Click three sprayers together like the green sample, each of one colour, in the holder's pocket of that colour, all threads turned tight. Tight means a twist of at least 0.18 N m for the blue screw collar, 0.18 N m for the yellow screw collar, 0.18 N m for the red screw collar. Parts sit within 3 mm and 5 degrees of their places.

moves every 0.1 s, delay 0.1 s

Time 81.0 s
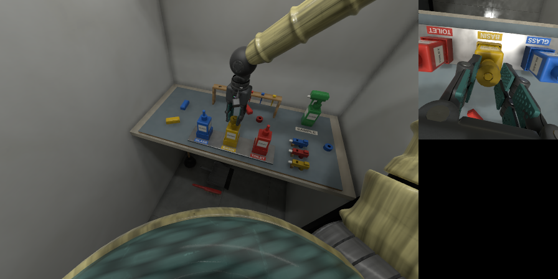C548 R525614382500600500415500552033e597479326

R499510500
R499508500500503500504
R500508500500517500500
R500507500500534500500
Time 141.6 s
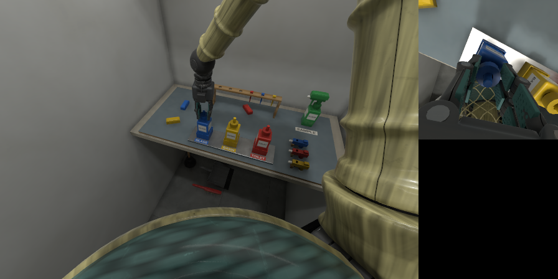C548 R492618394500600500596500473034e545472332

R501504500499554500500e457494484
R500504499500553499500e456496485
R500504499500554499500e455498484
R500504500499554499500e456501484
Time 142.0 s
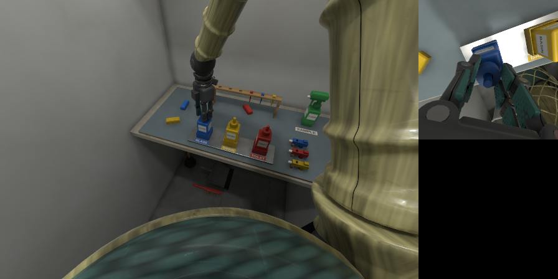C548 R492618393499600500548501412034e528469325

R501504500499555499500e456504485
R501504499500554499500e456505485
R500504499500553499500e459507486
R500504499499550499500e472507491
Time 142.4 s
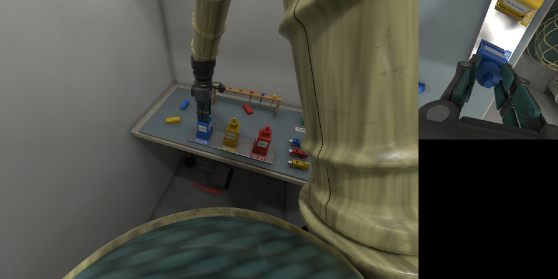C548 R492618393499600501470500405034e510469318

R500504500499549499500e488504498
R501504500500545500500e498502502
R501504499500541500513e498502502
R500504499500527500500e498502501
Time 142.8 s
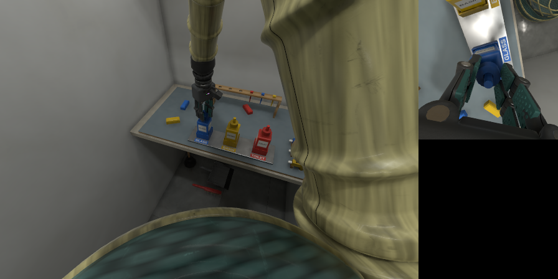C548 R492618394499600501416500446034e503470315

R500503500500512500500e498502502
hold
hold
hold
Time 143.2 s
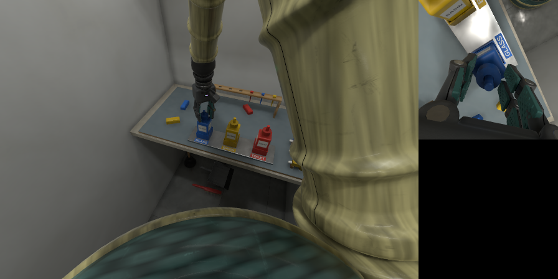C548 R492619393499600500407499462047e503471315

hold
R499500500500501500500
R500500500500499500500
R500500500500484500500
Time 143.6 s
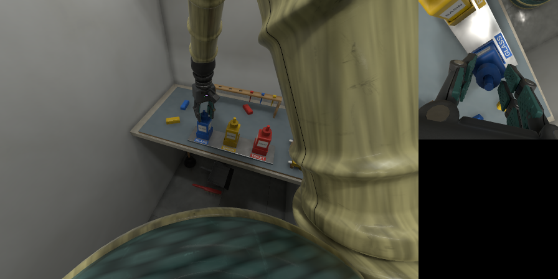C548 R492619393499600500407499462047e503471315

R500500500500466500500e526496510
R500500500500453500500
R500499500500447500500e542497517
R500499500500444500500
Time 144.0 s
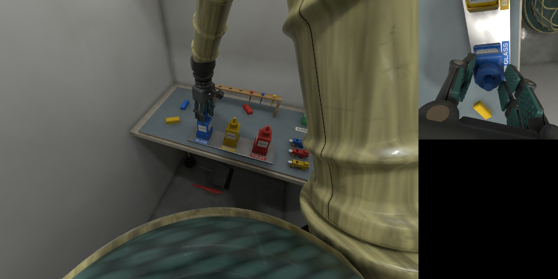C549 R492619393500600500440500420047e512469319

R500500500500444500500
R499500499499444500500e544504519
R499500499499444500500
R500500500500444501500e545509519
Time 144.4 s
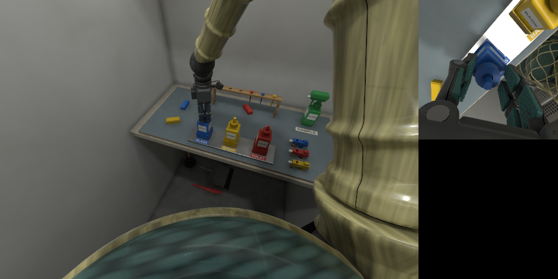C548 R492619393500600500522500402047e531470327

R500500500500445501500
R500499500500445500500e544514519
R499499500500444500500
R500500500500444500500
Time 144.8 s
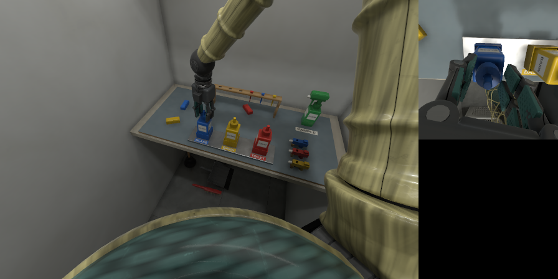C548 R492619393500600500588500452047e550474334

R500500500500445500500e540522518
R499500499499445500500
R500500500499444500500
R500501500500443500500e534525516
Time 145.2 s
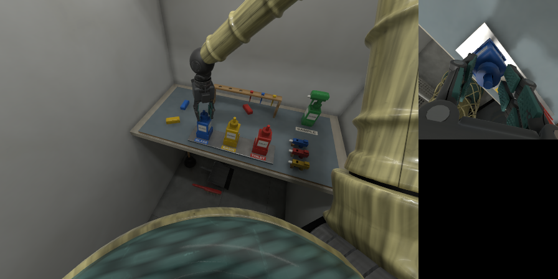C548 R492619393500600500594500534047e567483342

R499500499500445501500
R500500499500445501500e528526514
R500500500500444500500
R499500500500444500500e522525511
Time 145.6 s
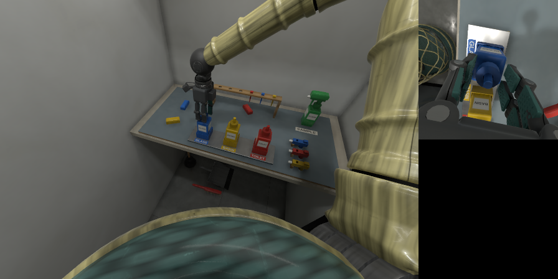C548 R492619393500600500536500593047e581495349

R499500500500444500500
R500500499500445500500e519524510
R500500499500447500500
R499500500500452500500e513519507
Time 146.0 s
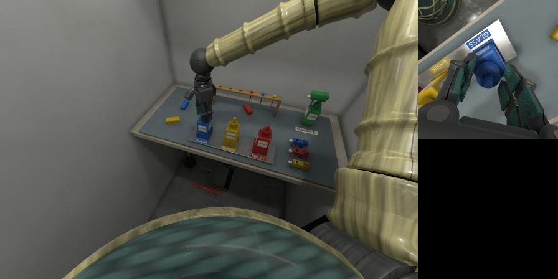C548 R492619393500600500455500589047e589505353

R499500500500459500480
R500501500500475500500
R500501499500493500500
R499501499500514500500
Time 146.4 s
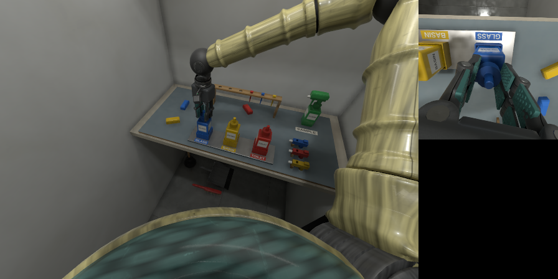C549 R492619393500600500418500557034e593511355

R499501499500532500500e493491497
R499501500500545500500
R500501500499551500504e487482494
R500501500500554500500
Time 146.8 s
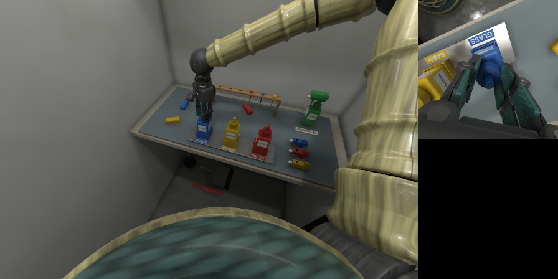C548 R492619393500600500457500590033e591507354

R500501499500555500500e482479491
R499501499500555500500
R499501500500555500500e478478490
R500501500499556500500
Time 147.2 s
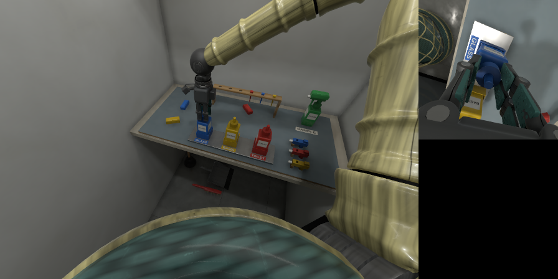C548 R492619393500600500537500593033e583497350

R500501500500557500500e472475488
R500501499500558500500
R499502499500559500500e464475485
R499502500499558499500
